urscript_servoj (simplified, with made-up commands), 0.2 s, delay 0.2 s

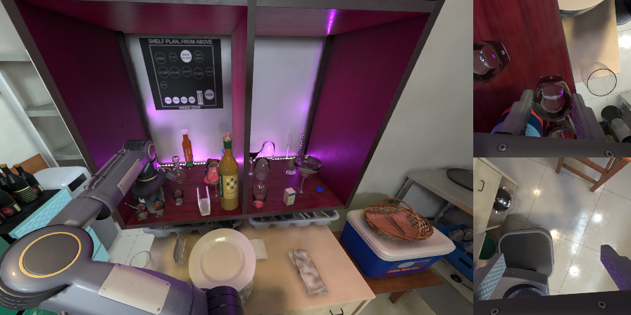R joints -13 -11 2 93 -22 93 11, 332 -269 505, 17 0 -99, 0 -100 0, 110. L joints -17 -40 -62 83 -50 96 -104, 11 615 382, 0 0 -100, -70 -71 0, 43. Torso joints 590. Base. Head 58 30. Camera 18 77 840, 47 73 -50, 84 -54 0
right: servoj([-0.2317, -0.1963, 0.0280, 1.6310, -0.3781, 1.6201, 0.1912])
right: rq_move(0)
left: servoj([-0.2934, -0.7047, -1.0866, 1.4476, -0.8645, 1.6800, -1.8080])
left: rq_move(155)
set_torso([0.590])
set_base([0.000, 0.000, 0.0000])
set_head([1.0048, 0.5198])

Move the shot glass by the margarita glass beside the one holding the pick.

left: servoj([-0.2967, -0.7043, -1.0918, 1.4533, -0.8656, 1.6696, -1.7998])
left: rq_move(176)
set_base([0.000, 0.000, -0.0001])
set_head([1.0036, 0.5194])
